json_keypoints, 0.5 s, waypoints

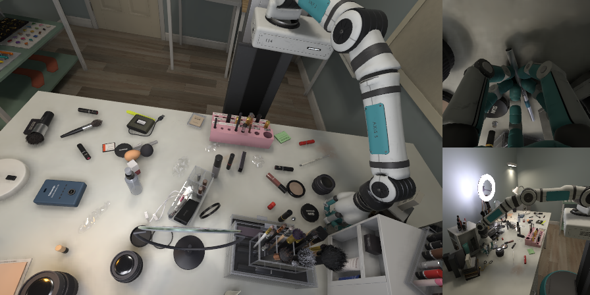R 734 227 13, 0 1 -100, 88 -47 0, 15, tips 0 -17 145, 16 -4 145, 9 13 145, -10 11 144, -12 -4 143. Base. Camera 979 -241 661, -60 8 -80, -6 99 14
{"arm": {"points": [733.9, 226.7, 132.9, 718.6, 235.6, 12.9, 749.8, 218.9, 12.9], "thumb": [0.0, -16.7, 144.6], "index": [15.8, -4.5, 145.0], "middle": [9.5, 12.8, 144.8], "ring": [-9.8, 10.7, 143.7], "little": [-12.3, -4.0, 143.1]}, "base": [0.0, 0.0, 0.000]}

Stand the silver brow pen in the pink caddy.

{"arm": {"points": [730.9, 229.9, 161.1, 721.8, 234.2, 41.1, 739.9, 224.8, 41.1], "thumb": [0.0, -13.1, 143.5], "index": [9.2, -3.1, 142.8], "middle": [6.1, 8.0, 142.7], "ring": [-6.3, 8.7, 142.7], "little": [-10.2, -3.0, 142.8]}, "base": [-0.2, 0.4, 0.000]}
